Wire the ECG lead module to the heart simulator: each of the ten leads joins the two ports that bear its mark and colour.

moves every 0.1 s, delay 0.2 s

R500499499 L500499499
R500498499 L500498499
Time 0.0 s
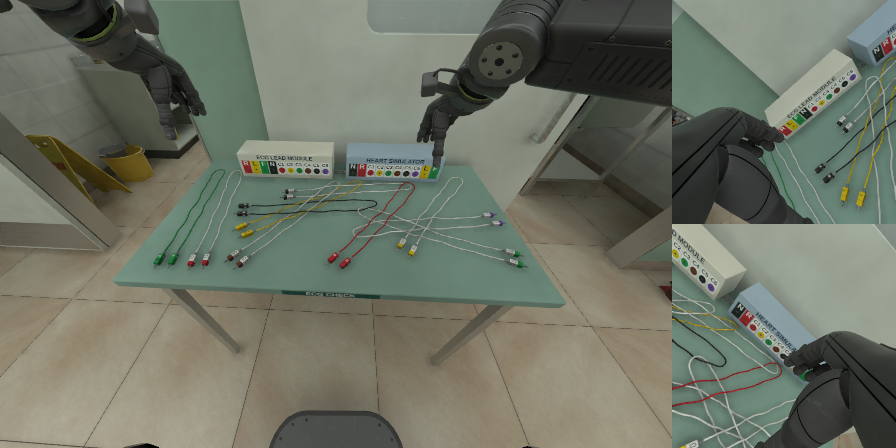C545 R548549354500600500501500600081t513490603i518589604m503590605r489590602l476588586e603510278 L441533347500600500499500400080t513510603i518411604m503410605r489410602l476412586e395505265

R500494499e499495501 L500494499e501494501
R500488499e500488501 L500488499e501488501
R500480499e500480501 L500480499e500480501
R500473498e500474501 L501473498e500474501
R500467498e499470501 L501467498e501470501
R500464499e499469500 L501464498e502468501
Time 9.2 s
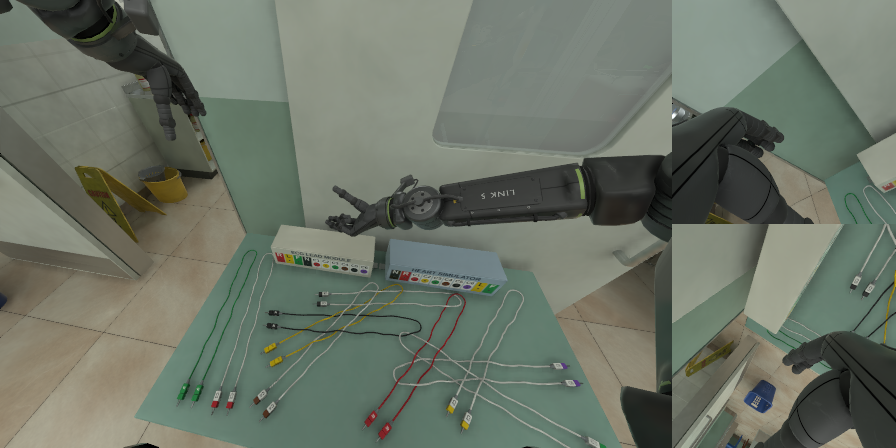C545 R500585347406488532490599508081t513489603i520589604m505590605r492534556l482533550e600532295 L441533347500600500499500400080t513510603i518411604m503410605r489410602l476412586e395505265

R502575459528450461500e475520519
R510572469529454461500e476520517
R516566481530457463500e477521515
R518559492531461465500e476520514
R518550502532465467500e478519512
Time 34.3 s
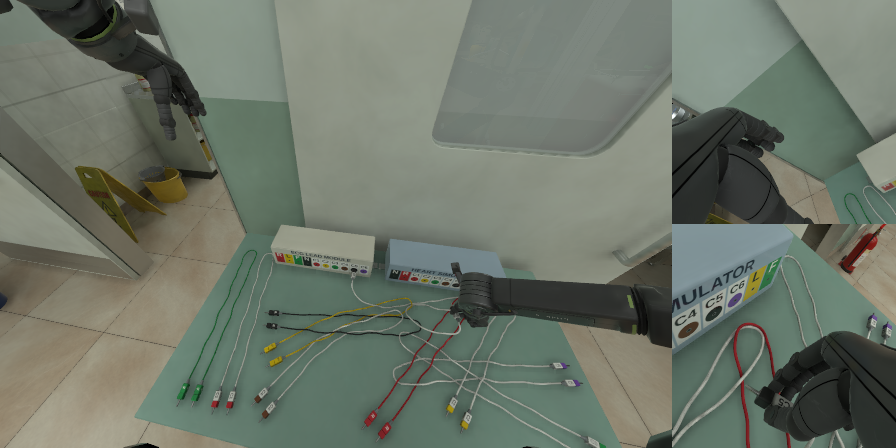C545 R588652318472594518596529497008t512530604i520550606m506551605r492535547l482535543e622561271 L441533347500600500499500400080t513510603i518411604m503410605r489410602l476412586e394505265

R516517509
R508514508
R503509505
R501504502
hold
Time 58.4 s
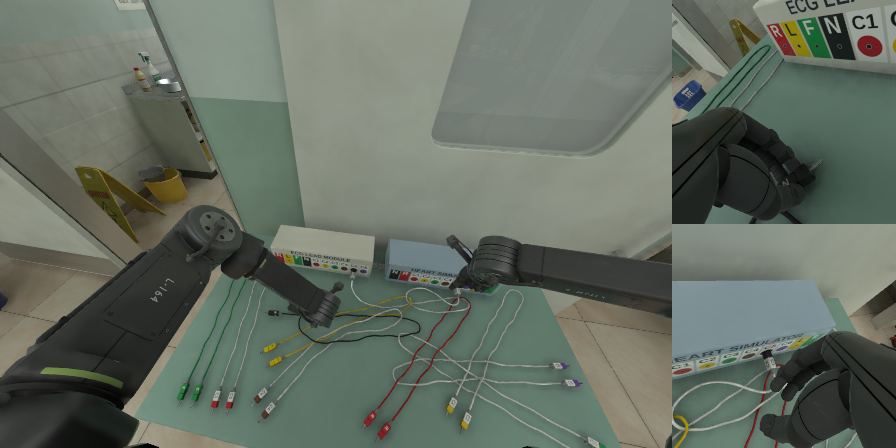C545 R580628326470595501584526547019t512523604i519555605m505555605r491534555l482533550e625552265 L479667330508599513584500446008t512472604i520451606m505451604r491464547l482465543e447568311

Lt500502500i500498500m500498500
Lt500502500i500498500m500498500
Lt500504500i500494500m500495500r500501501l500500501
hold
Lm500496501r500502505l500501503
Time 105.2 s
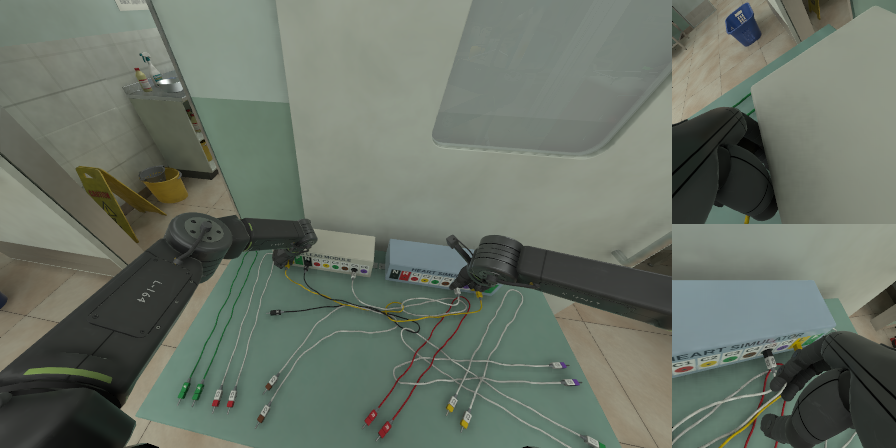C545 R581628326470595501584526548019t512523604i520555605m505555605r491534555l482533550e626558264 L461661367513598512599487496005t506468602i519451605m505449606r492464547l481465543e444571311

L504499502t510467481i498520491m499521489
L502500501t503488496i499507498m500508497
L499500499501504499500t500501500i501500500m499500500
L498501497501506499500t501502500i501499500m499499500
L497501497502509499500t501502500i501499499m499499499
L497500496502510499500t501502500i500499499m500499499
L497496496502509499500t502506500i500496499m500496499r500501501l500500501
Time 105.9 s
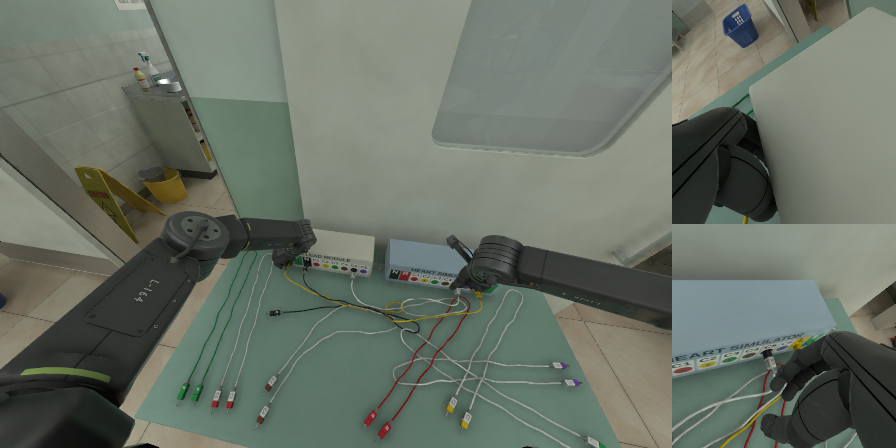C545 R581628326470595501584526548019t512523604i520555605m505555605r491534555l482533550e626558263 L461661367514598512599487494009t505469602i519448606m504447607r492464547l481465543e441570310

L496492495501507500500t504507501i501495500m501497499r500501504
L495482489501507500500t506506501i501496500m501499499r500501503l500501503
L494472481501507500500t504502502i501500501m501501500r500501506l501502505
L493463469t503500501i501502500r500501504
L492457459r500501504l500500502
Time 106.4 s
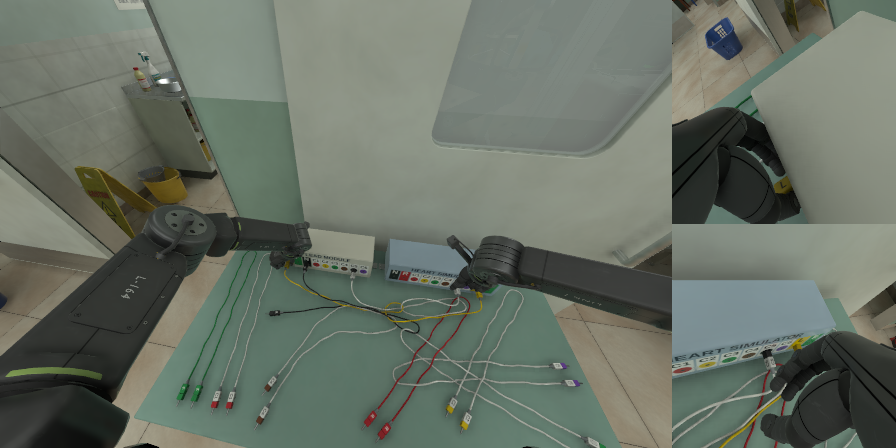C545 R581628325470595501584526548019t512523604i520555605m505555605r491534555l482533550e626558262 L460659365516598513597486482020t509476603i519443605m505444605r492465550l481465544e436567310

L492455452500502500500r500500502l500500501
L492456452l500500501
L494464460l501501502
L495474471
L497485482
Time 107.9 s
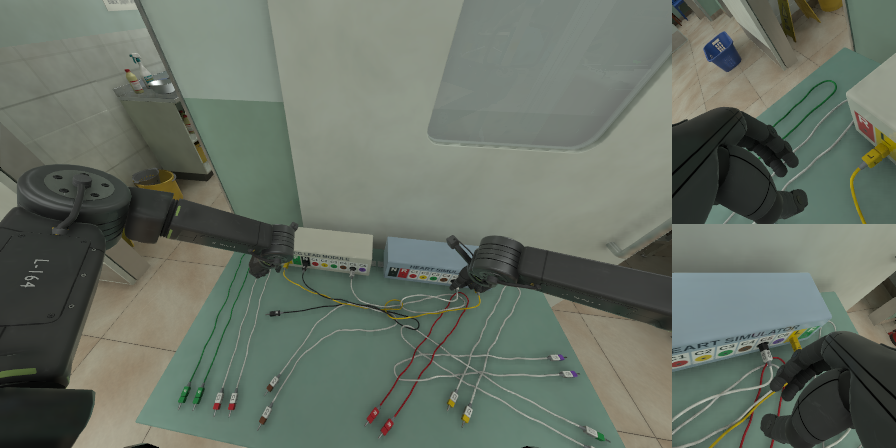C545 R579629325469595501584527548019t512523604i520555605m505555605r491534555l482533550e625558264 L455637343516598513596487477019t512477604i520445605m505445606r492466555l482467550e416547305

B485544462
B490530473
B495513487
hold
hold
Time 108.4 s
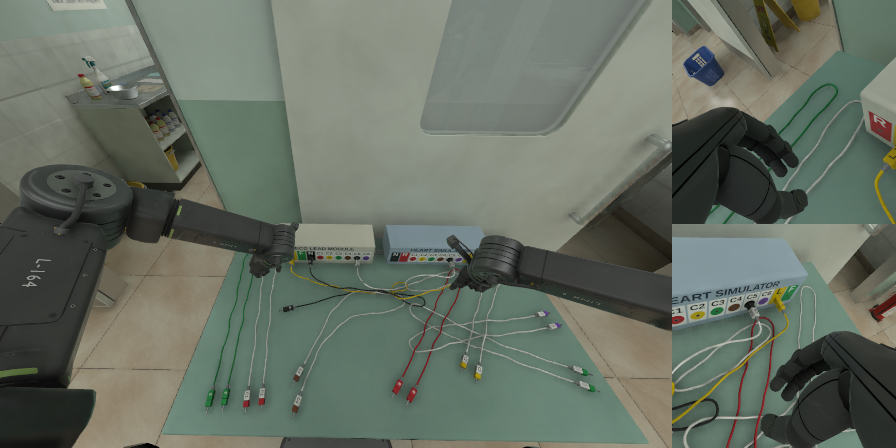C545 R582628326470595501584526548019t512523604i520555605m505555605r491534555l482533550e628558264 L457637345517598513596486477019t512477604i520445605m505445606r492466555l482467550e421547308

hold
hold
hold
hold
hold
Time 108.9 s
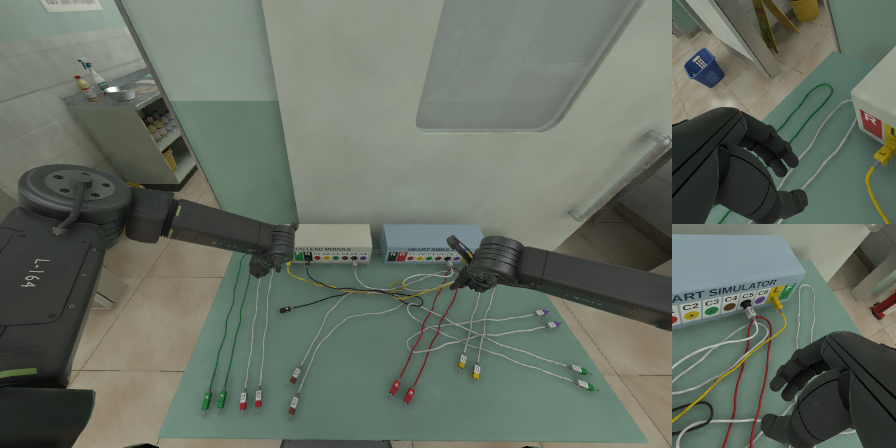C545 R580628325470595501584526548019t512523604i520555605m505555605r491534555l482533550e626558262 L456637344517598513596487477019t512477604i520445605m505445606r492466555l482467550e417547306

hold
hold
hold
hold
hold
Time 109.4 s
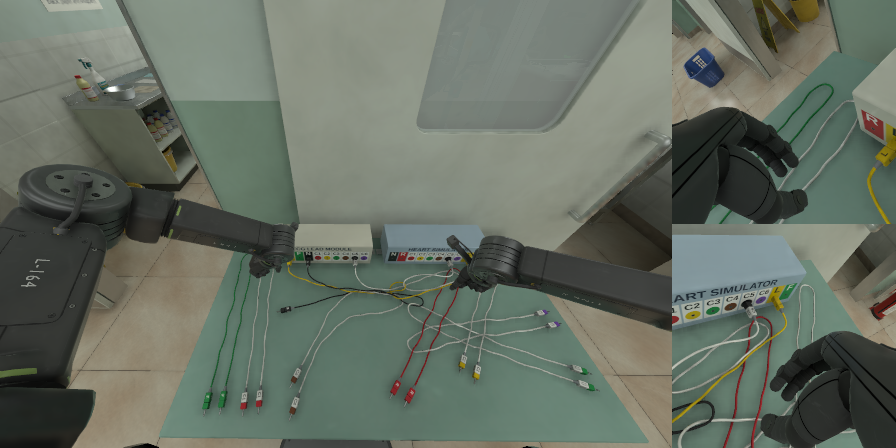C545 R580628325470595501584526548019t512523604i520555605m505555605r491534555l482533550e626558262 L456637344517598513596487477019t512477604i520445605m505445606r492466555l482467550e417547306

hold
R495500499500499500500 L496499497500501500500
R488501499501497499500 L492497495500502499500
R476504499501493499500 L482495490499505498500
R464506500502489498500e487505526 L473492485499507497500
R449509501502484497500e480500540 L460489479498510496500
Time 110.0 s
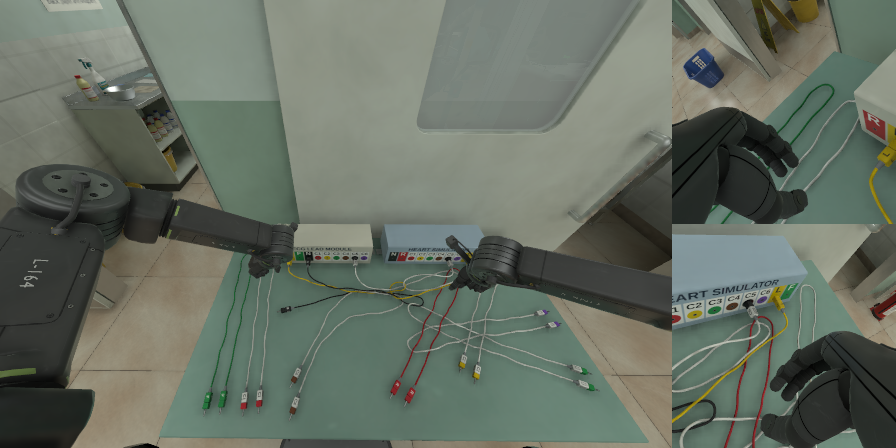C545 R579628325470595501583526548019t512523604i520555605m505555605r491534555l482533550e625558263 L455637343517598513596487476019t512477604i520445605m505445606r492466555l482467550e417547306

R438511501503481497500e471496551 L452486475498513495500
R431512501503479496500e463492559 L447485472497514494500e438492448
R429513501504478496500e457495558 L448485471497514494500e434504436
R428513501504477496500 L452487473497513495500e440512434
R427514501504477497500 L459488477498511496500e452517438
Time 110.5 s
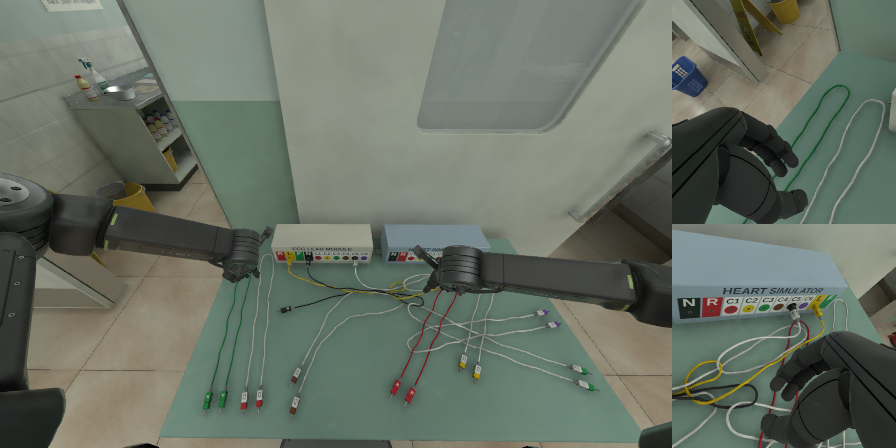C545 R561632326473596498573522565019t512523604i520555605m505555605r491534555l482533550e618559277 L442633336523597508591481464019t512477604i520445605m505445606r492466555l482467550e400542294

R426514501504476497500 L469491482499509497500e467514451
R426515501504476498500 L479494488499506498500e479512465
R426514500505476498500 L489496493e488505480
R427514500505477499500
R427514500505477499500
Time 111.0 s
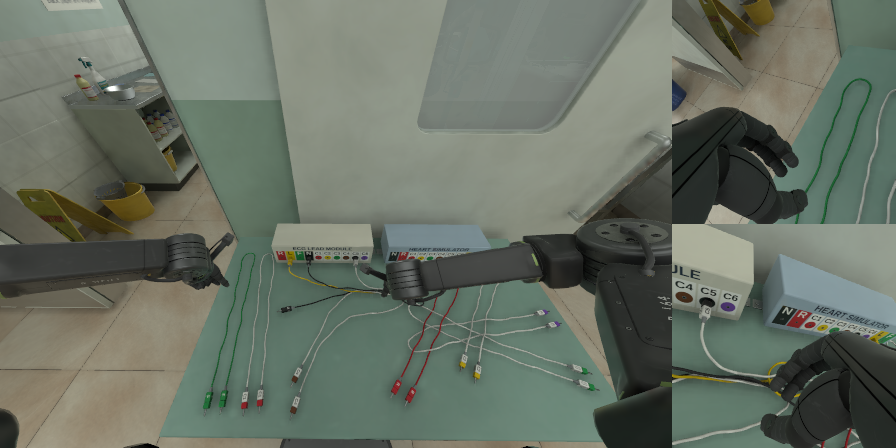C545 R534638327480598495551515585019t512523604i520555605m505555605r491534555l482533550e599561297 L427628328530595501584475452019t512477604i520445605m505445606r492466555l482467550e382547273

R427514501505477499500 L500499499
R426514500505477500500
R426514501505477500500
R428514501506477500500
R430514501506478500500
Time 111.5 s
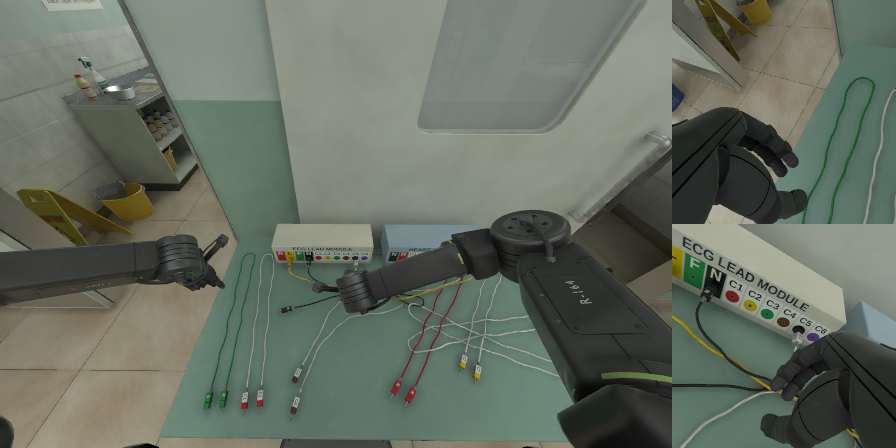C545 R505644328484599495522508597019t512523604i520555605m505555605r491534555l482533550e577567307 L426628327530595500583474451019t512477604i520445605m505445606r492466555l482467550e381548270

R436517500505480501500
R442520499504482501500
R455523499503487501500
R467523499502491501500
R481519500502495501500
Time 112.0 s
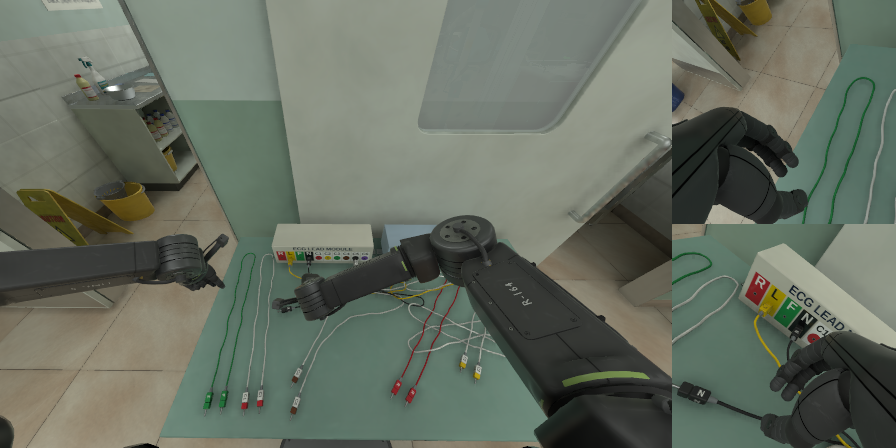C545 R477651328485599497492502600019t512523604i520555605m505555605r491534555l482533550e552574308 L426628327530595500583474451019t512477604i520445605m505445606r492466555l482467550e381548270

R490515499e490514494
Re498512495
hold
hold
hold
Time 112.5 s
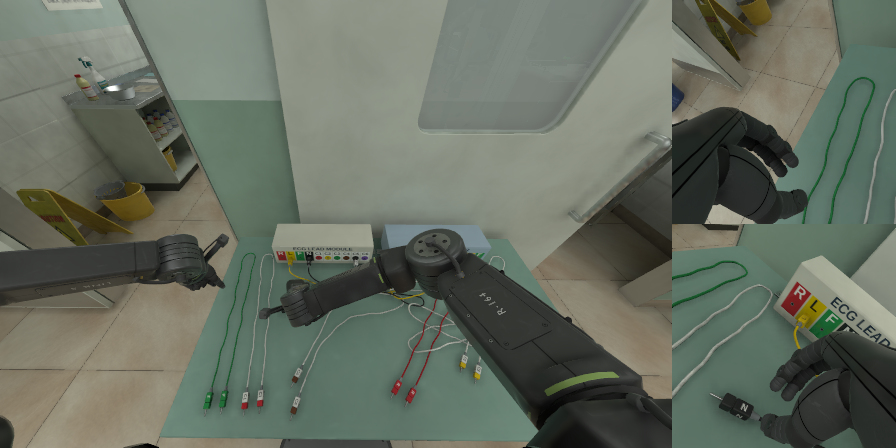C545 R470657328485599498486500599019t512523604i520555605m505555605r491534555l482533550e547578306 L426628327530595500583474451019t512477604i520445605m505445606r492466555l482467550e381547270

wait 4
R502500500 L502499499
hold
hold
R501499499
hold
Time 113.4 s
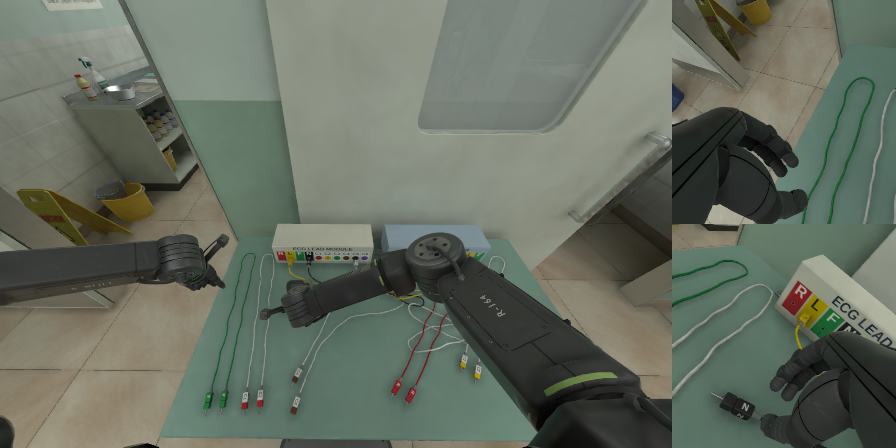C545 R470658329485599498486500599019t512523604i520555605m505555605r491534555l482533550e548580306 L426628327530595500583474451019t512477604i520445605m505445606r492466555l482467550e381548270

hold
R498502498500498500500
R494506498500495500500e497508496
R489513498500492500500e495517492
R486519498500490501500e495525488
R487522497500492501500e495528486
R491521498500495501500e496528485
R496517498e498523487
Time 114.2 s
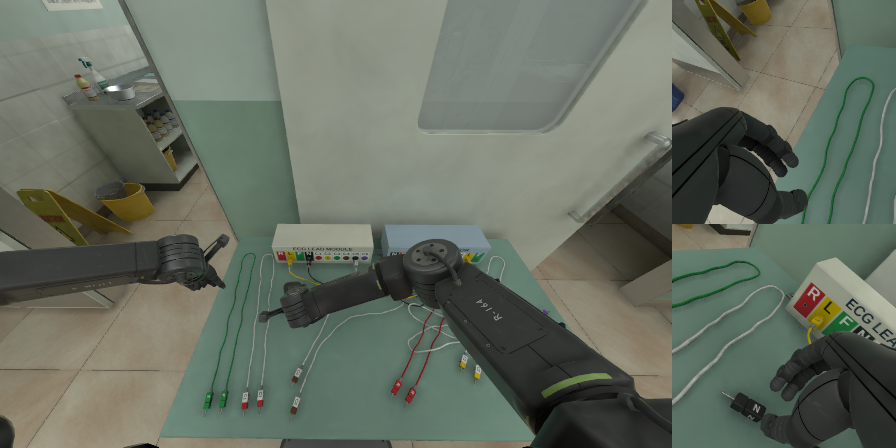C545 R467661328485599497480500598019t512523604i520555605m505555605r491534555l482533550e547583304 L426628327530595500583474451019t512477604i520445605m505445606r492466555l482467550e381548271

R499511499e500518489
R501506499
hold
R501501499500500500500
hold
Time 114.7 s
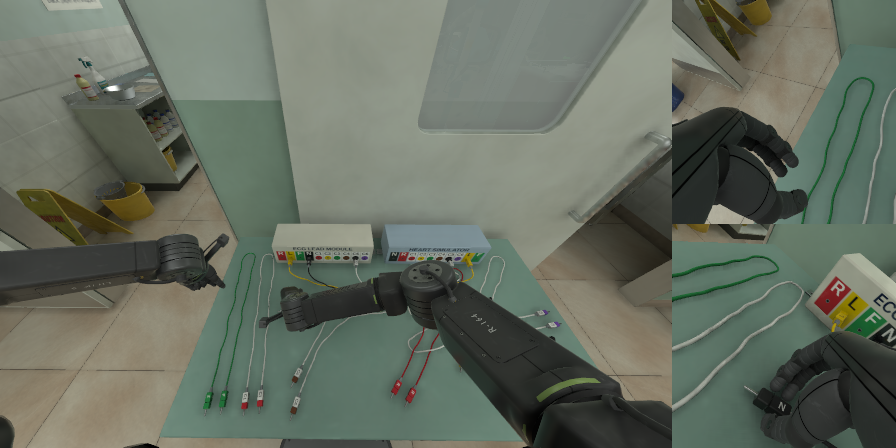C545 R465667328485599496475500597019t512523604i520555605m505555605r491534555l482533550e546592300 L426628327530595500583474451019t512477604i520445605m505445606r492466555l482467550e381547271

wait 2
Rt501502500i500497500m500498500
Rt501504500i500495500m500496500
hold
Rt500503500i500495500m500496500
Rt500503500i500495500m500496500
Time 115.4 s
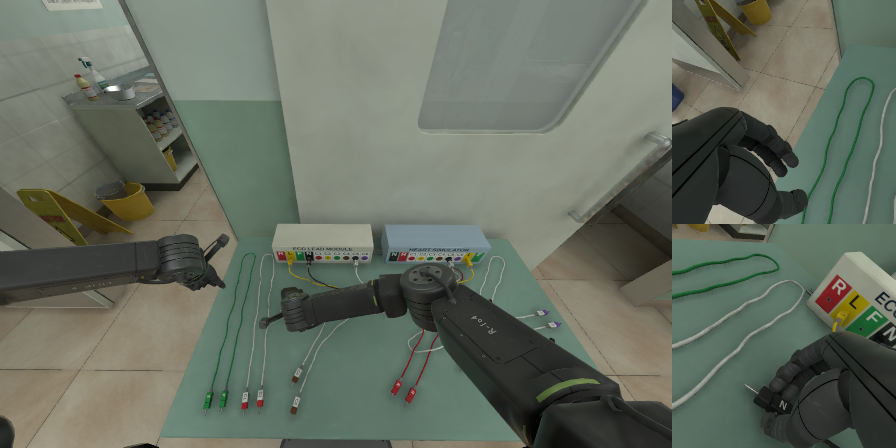C545 R465668328485599496475500597016t512525604i520553605m505554605r491534555l482533550e546592299 L426628327530595500583474451019t512477604i520445605m505445606r492466555l482467550e381547271

Rt500499500i500495500m500496500
Rt500501500i500499500m501500500
Rt501508498i499497499m500498499r500500499
Rt502516495i499495497m500496497r500500497l501500498
Rt502519493i498492496m499493496
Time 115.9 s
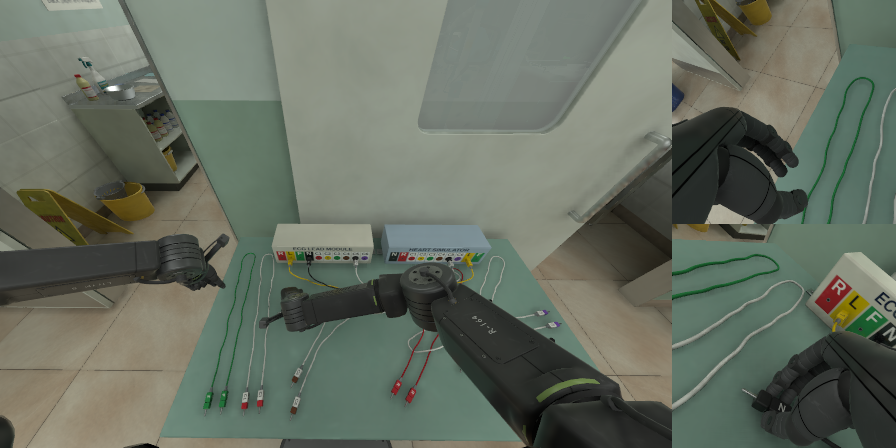C545 R465668328485599496475500597011t512525605i520548606m505549605r491534555l482533550e546592299 L426628327530595500583474451019t512477604i520445605m505445606r492466555l482467550e381547271

Rt502517494
Ri498490497m499491497r500500498l501500498
Rm500492497r500500498
Rr500500498l500500498
R501498499r500500498l500500498
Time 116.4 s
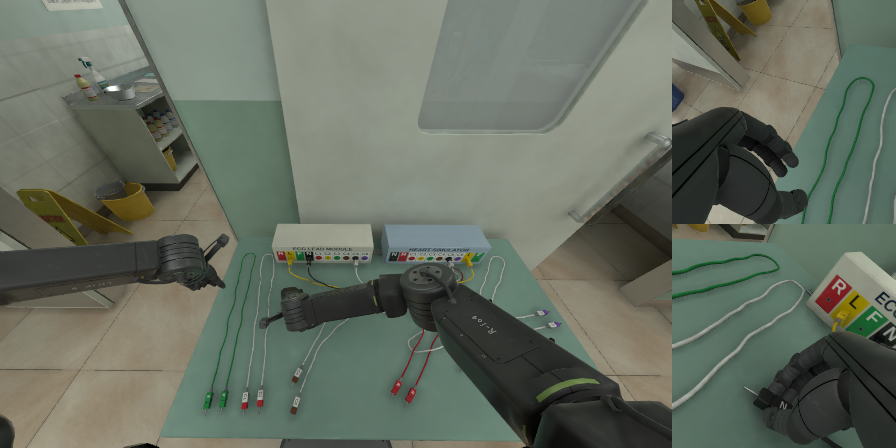C545 R465668328485599496475500597008t513528604i519549605m505550604r491534553l482533547e546592299 L426628327530595500583474451019t512477604i520445605m505445606r492466555l482467550e381547271

R501496499
R502491499r500501498l500501498
R504481500
R507472501500501500500
R512465502500503500500r500501498l500501499
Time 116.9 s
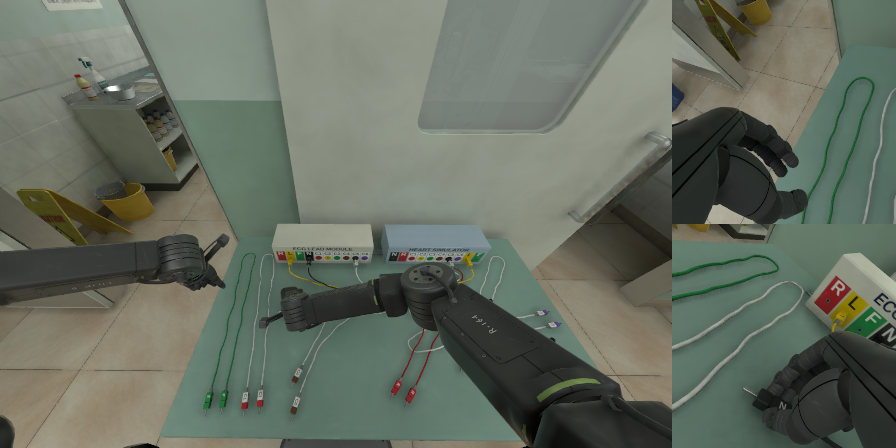C545 R465667328485599496475500597008t513528604i520548606m506549605r492534550l482533545e546592300 L426628327530595500583474451019t512477604i520445605m505445606r492466555l482467550e381547271

R519464503500507500500
R527470504499512500500
R534479505499517500500
R539488505498521500500e521491505
R542494506498524500500e517485507
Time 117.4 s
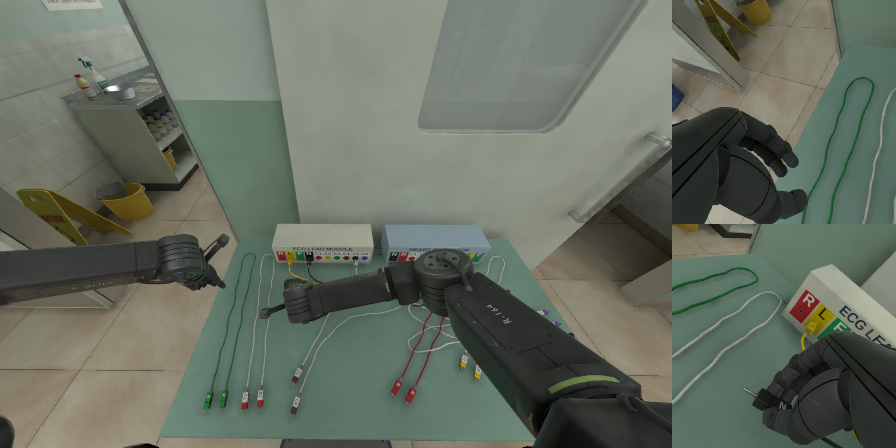C545 R471655329484599497483500599008t513528604i520548606m506549605r492535547l482535543e555586304 L426628327530595500583474451019t512477604i520445605m505445606r492466555l482467550e381547270

R543497506498525500500e513479509
R543498507498526499500e510475510
R543499506498526500500e508473510
R543499506498526500500e508473509
R544499506498526500500e507473508
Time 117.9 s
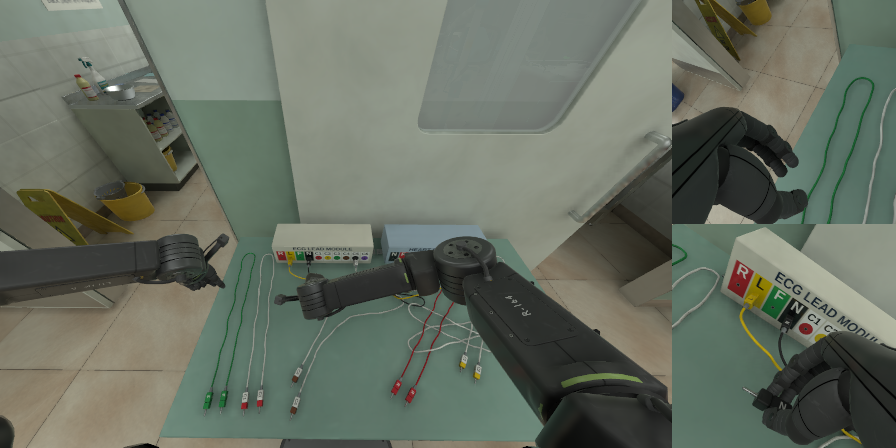C545 R485653331483599499511503599008t513528604i520548606m506549605r492535547l482535543e560580306 L426628327530595500583474451019t512477604i520445605m505445606r492466555l482467550e381547270

R545499506498526500500e508474507
R545499507498526500500e510478505
R545499507498526500500e510480504
R543499506499526501500e510481503
R543499506499525501500e509480503
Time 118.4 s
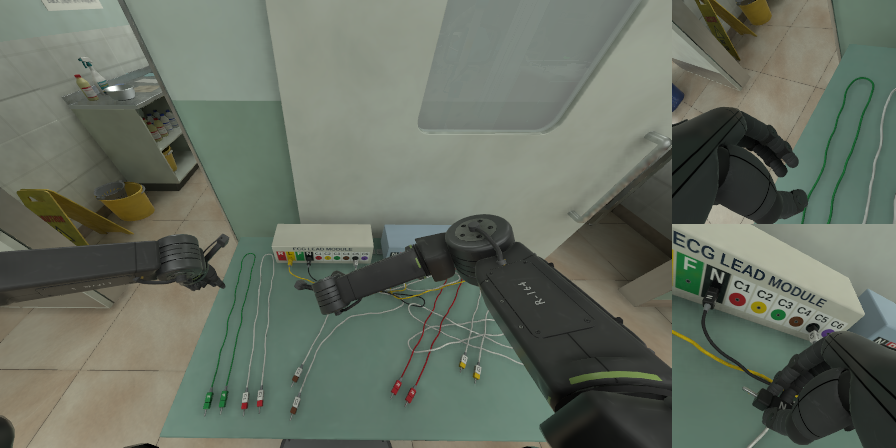C545 R501653334483598502544505590008t513528604i520548606m506549605r492535547l482535543e564571309 L426628327530595500583474451019t512477604i520445605m505445606r492466555l482467550e381548270

R544499506499526501500e508478503
R544499506498526501500e509480502
R544499507498526501500e507479502
R544499507499526501500e511484500
R543499507499525501500e515490498
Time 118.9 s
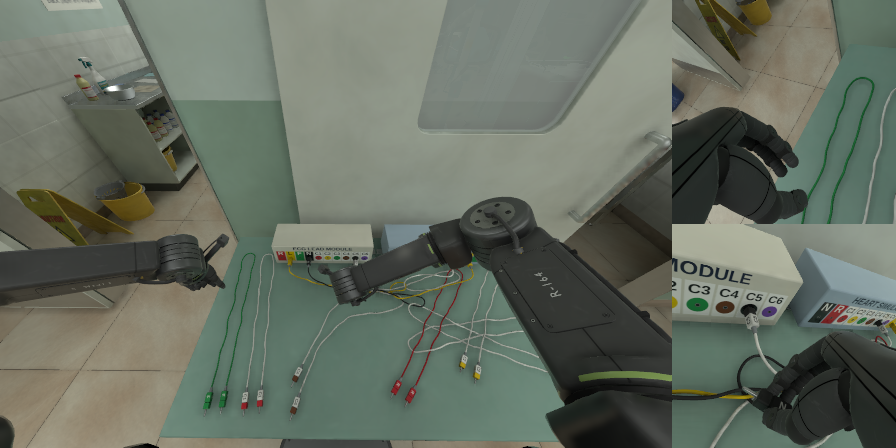C545 R518652337483598507571508570008t513528604i520548606m506549605r492535547l482535543e568563310 L426628327530595500583474451019t512477604i520445605m505445606r492466555l482467550e381548270

R543498506499525501500e520495496
R543498506499525501500e521499495
R544499506500526501500
R544499506500526501500
R543500506500526502500
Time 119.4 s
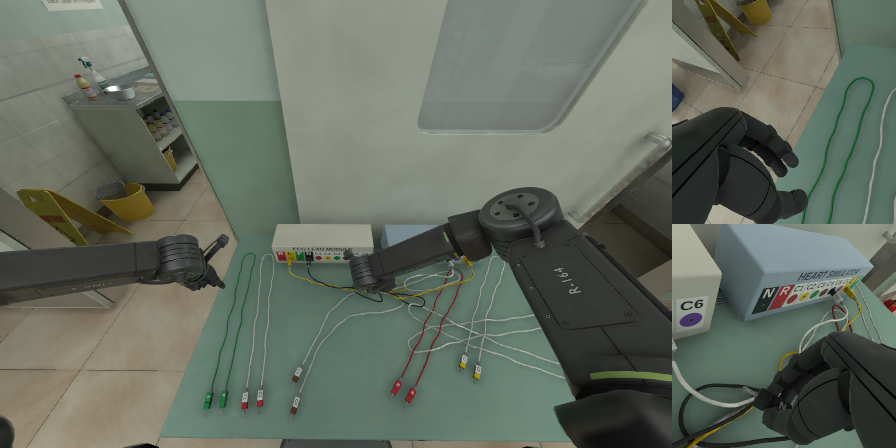C545 R534652340484598511590511542008t513528604i520548606m506549605r492535547l482535543e574558309 L426628327530595500583474451019t512477604i520445605m505445606r492466555l482467550e381548270

R539503507500523502500
R534507510500520501500
R526513513500515501500
R519517514500511500500
R511517513500506500500
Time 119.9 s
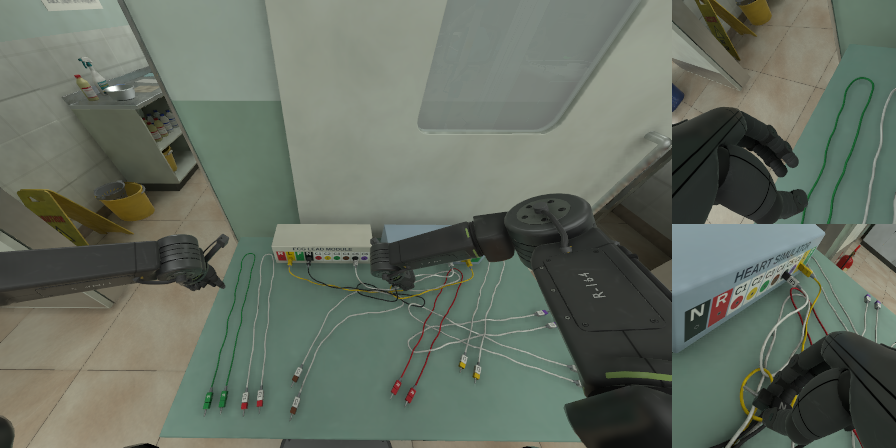C545 R549653343486598516599513510008t513528604i520548606m506549605r492535547l482535543e583560306 L426628327530595500583474451019t512477604i520445605m505445606r492466555l482467550e381548270

R505514510
hold
R501504502
hold
hold
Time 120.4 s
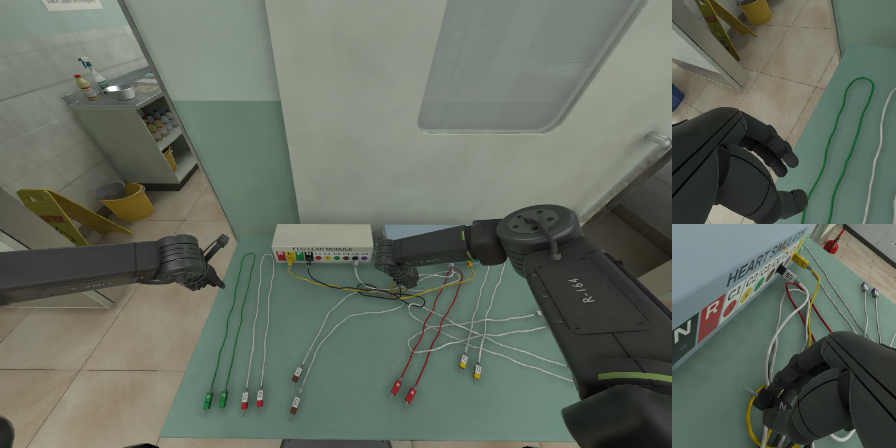C545 R554659348487598517599513501008t513528604i520548606m506549605r492535547l482535543e581564306 L426628327530595500583474451019t512477604i520445605m505445606r492466555l482467550e381548270

hold
R501500504
R501501510500501500500
R501502521499502501500
R501503530
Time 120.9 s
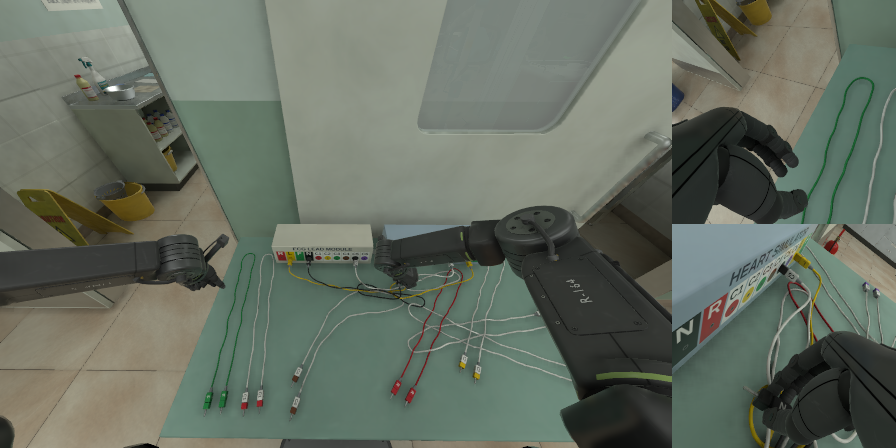C545 R554659349487598517599513501008t513528604i520548606m506549605r492535547l482535543e581565306 L426628327530595500583474451019t512477604i520445605m505445606r492466555l482467550e381548270

R501503533499502501500 L501499499
R501503531
R502501524
R501500518
R501499512
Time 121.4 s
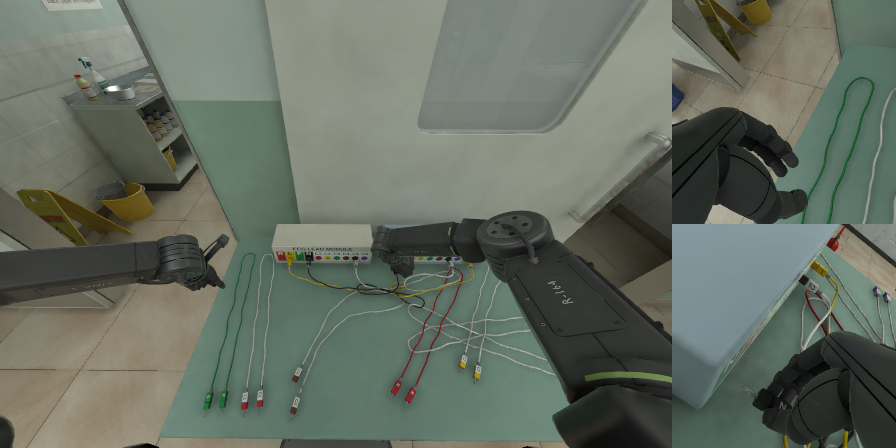C545 R554661359487598515599514498008t513528604i520548606m506549605r492535547l482535543e575568307 L426628327530595500583474451019t512477604i520445605m505445606r492466555l482467550e381548270

R500499508
hold
R501500502
hold
hold
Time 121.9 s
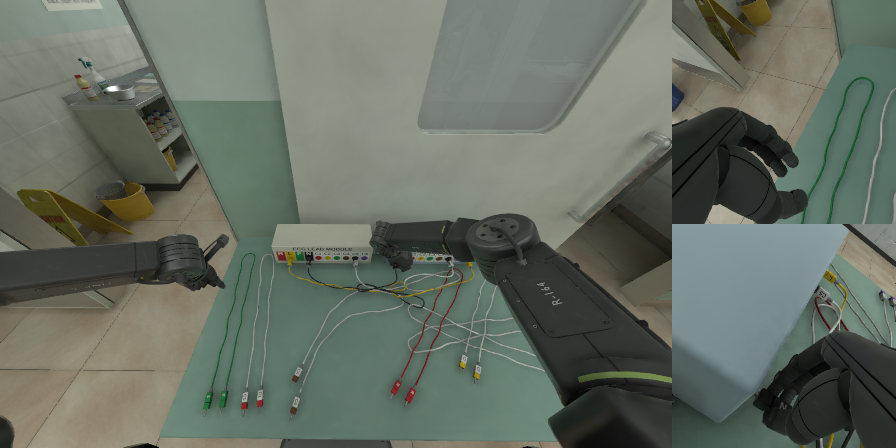C545 R555661364487598515599514498008t513528604i520548606m506549605r492535547l482535543e572570308 L426628327530595500583474451019t512477604i520445605m505445606r492466555l482467550e381548270

hold
R500499500500502500500t502521491i498488494m499491496r500501500
R500499501500504500500t505535481i496480490m498484492
R499499503499505500500t508543470i495475486m498479487
R499499504499506500500
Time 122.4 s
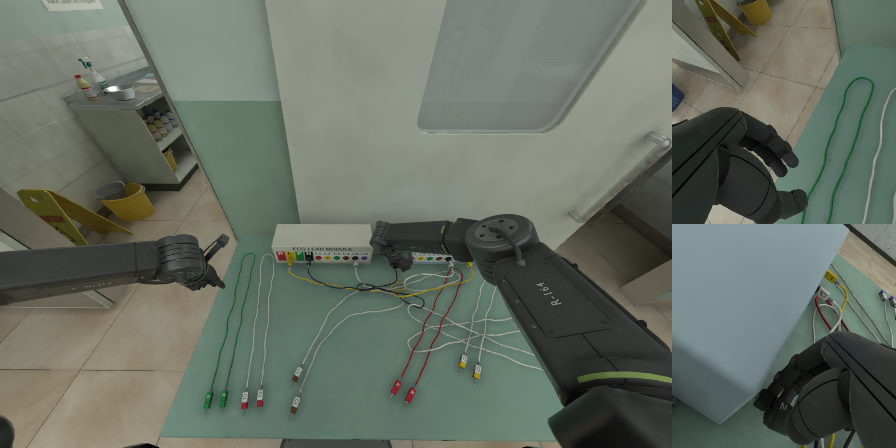C545 R555661364487598515599514497008t512528604i520548605m506549605r492536547l482535543e571570308 L426628327530595500583474451019t512477604i520445605m505445606r492466555l482467550e381548271

R498499506499506500500t509543469i494475486m495477486
R498499506499506500500
R499499506499505500500
R499499507500504500500
R500499508t510542470i494473485m498476485r500500499
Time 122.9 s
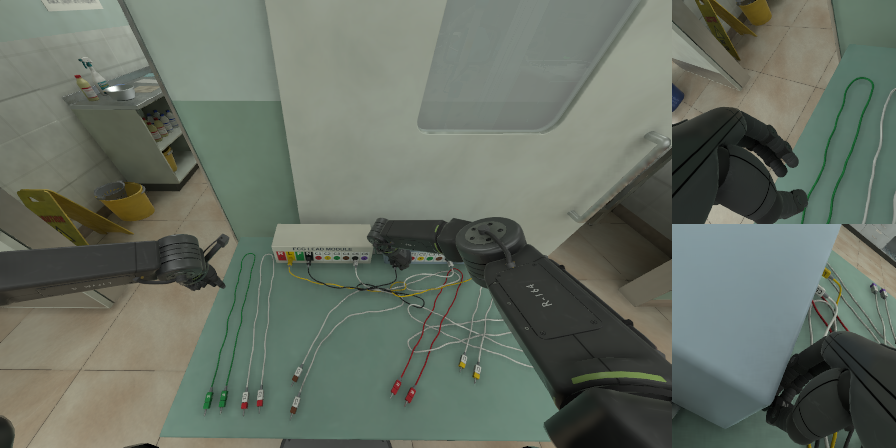C545 R554661366488598515599513489006t511530603i520548605m506550605r492536547l482535543e568572308 L426628327530595500583474451019t512477604i520445605m505445606r492466555l482467550e381548271

R499499509501502500500
hold
hold
hold
hold
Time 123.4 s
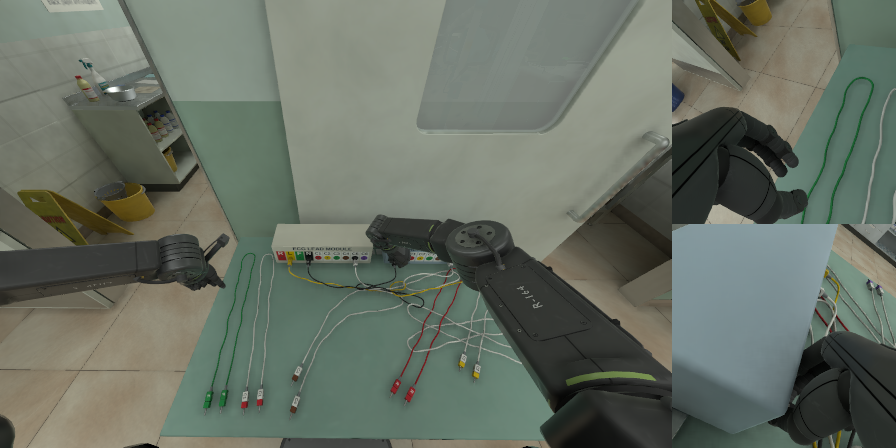C545 R554661368489598515598513486006t509531603i520548606m505550605r492536547l482535543e564574309 L426628328530595500583474451019t512477604i520445605m505445606r492466555l482467550e381548271

R499500502t510534480i495479489m499481489
R500500500t503513495i498493497m500493497
R500500499501497500500t500499500i500501500m499500500
R501500498501496500500i500501500m499501500
R501500497501494500500t500498500i500501500m500501500
R501499496501494500500t500498500i500501500m500502500
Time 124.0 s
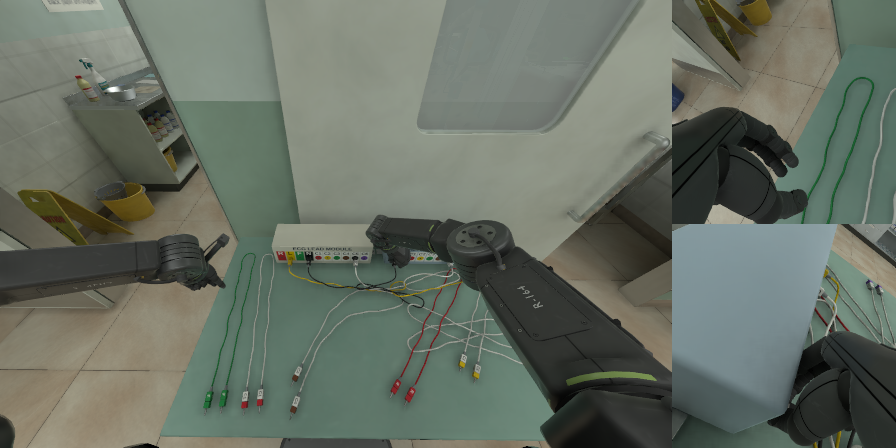C545 R554661368489598515598513486008t509530603i520549606m505551606r492536547l482535543e565574308 L426628328530595500583474451019t512477604i520445605m505445606r492466555l482467550e381548271

R501496495501494500500t501495500i500506499m500505499r500499501l500500501
R502491494501495500500t502495501l500499503
R503482486501496500500t503497501m501502500r500498505
R503475474501496501500t503499501i500501500r500499504l501498504
R502469460l500500503
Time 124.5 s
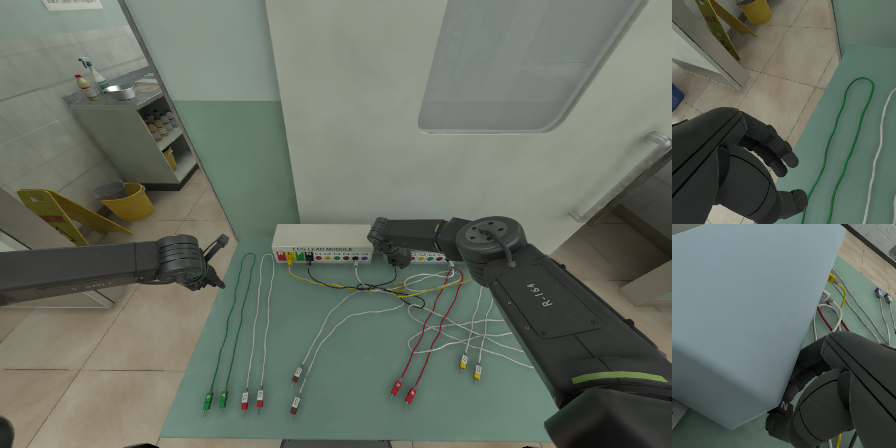C545 R554660366488598515599513494018t509525603i520554605m505556605r492535548l481535544e569571308 L426628327530595500583474451019t512477604i520445605m505445606r492466555l482467550e381548270

R500468451500497501500m500499500r500500502e535463496
R499473454l500500501e524467497
R499480464r500500502l500500501e512472499
R500489477e504481500 L500499499
Rr500500502l501500501
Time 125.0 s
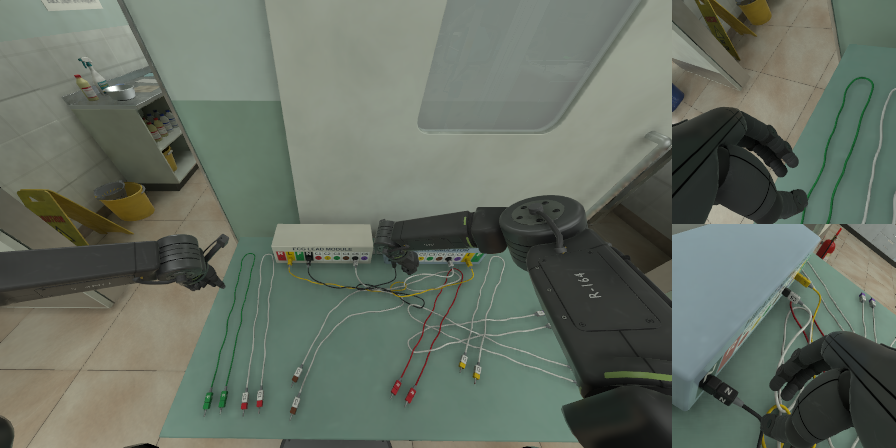C545 R554649352486598516599514498020t512523604i520555605m505555606r492534552l482534548e582556307 L426628327530595500583474451019t512477604i520445605m505445606r492466555l482467550e381548270

Rr500500502l501499501
Rl501500501
Rl500499501
hold
R500499499
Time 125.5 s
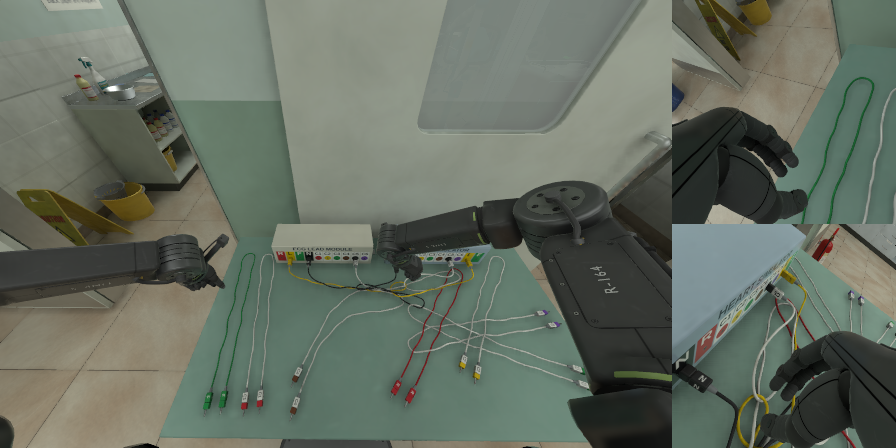C545 R554647348486598515599514498019t512523604i520555605m505555606r492534555l482533550e583554307 L426628327530595500583474451019t512477604i520445605m505445606r492466555l482467550e381548270

R500499498500499500500
R500499496500496500500
R500500492499492501500
R500500488498487501500
R500500484497482502500
R500500481496478502500
R499501480496476503500
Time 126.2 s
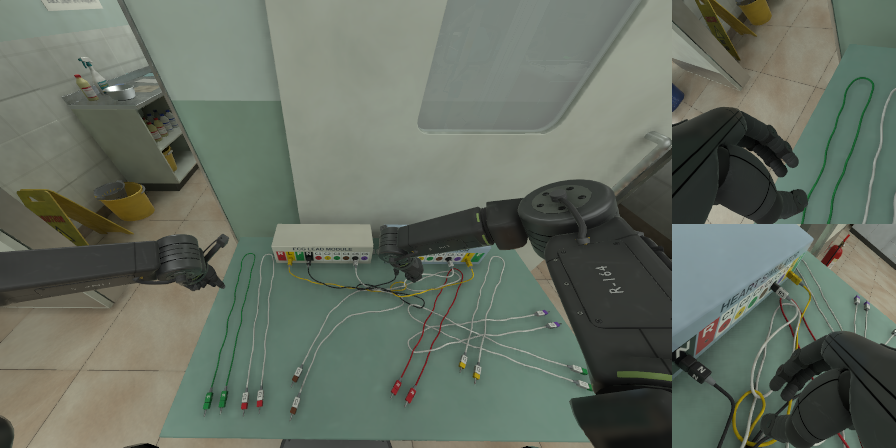C545 R554647346485598513599515507019t512523604i520555605m505555605r492534555l482532550e584553306 L426628327530595500583474451019t512477604i520445605m505445606r492466555l482467550e381548270

R499501479496475503500
R498501478497475503500e519498491
R498500478497475502500e520502489
R498500478498474502500e523505487
R498501478498474502500e526510484
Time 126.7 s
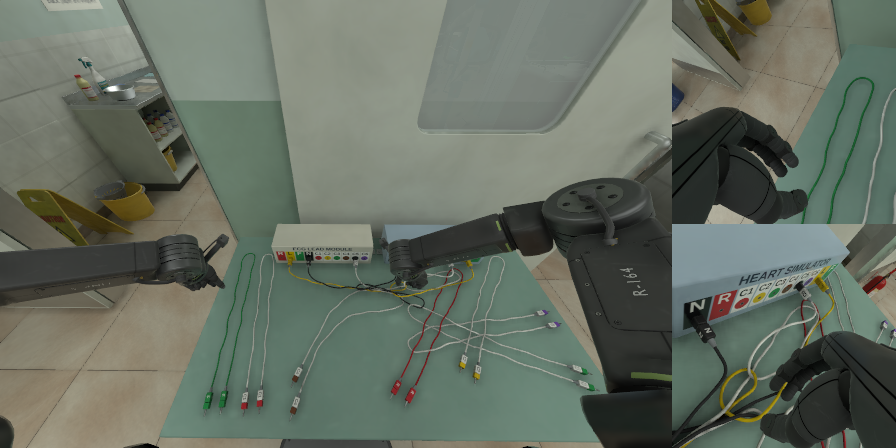C545 R553648338479598502591519537019t512523604i520555605m505555605r492534555l482532550e590551304 L426628327530595500583474451019t512477604i520445605m505445606r492466555l482467550e381547270

R498501478498474503500e529513481
R498501478499475503500e527513481
R499501478499475503500e525511481
R498501478500475502500e525511480
R498500478500474502500e524514478
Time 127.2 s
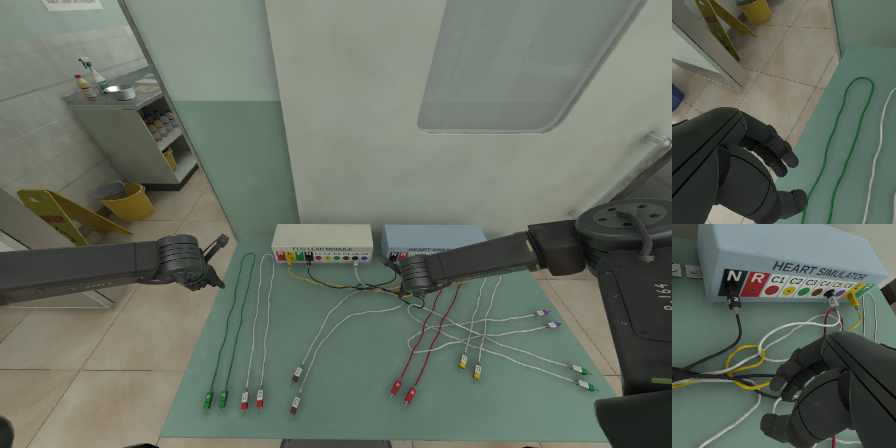C545 R552648330477597492573523565019t512523604i520555605m505555605r492534555l482532550e600554298 L426628327530595500583474451019t512477604i520445605m505445606r492466555l482467550e381547270

R498501478501474502500e523515477
R498501477501474503500e524516474
R498501477501474503500e522513475
R498501477501475503500e521511475
R498500477502475502500e519509476
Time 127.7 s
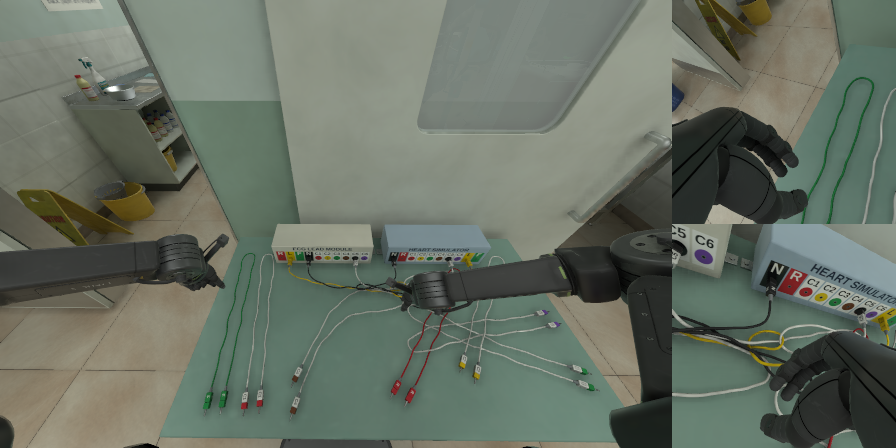C545 R551649320479596484543524587019t512523604i520555605m505555605r492534555l482532550e611560287 L426628327530595500583474451019t512477604i520445605m505445606r492466555l482467550e381548270

R497500477503475502500e519511474
R497501476503474502500e518510474
R497501476503474503500e516509474
R497501476503474503500e515507475
R498501476504475503500e514504476
